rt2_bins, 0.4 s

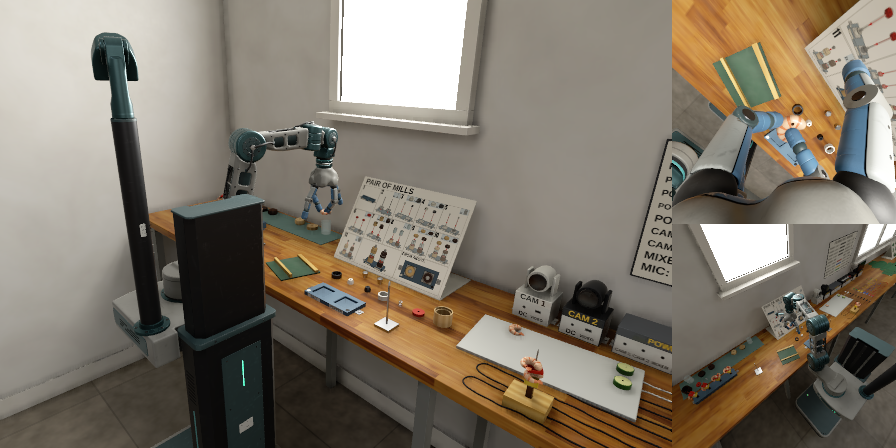R 4 -514 1100, 4 -3 -100, -99 -12 -4, 11, tips 0 -15 157, 102 0 154, 0 15 157, -102 0 153. Base. Camera -1066 521 1558, 66 -68 -33, -71 -70 2

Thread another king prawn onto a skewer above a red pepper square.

0 128 128 128 128 128 128 255 128 128 128 128 128 128 128 128 128 128 128 128 228 128 129
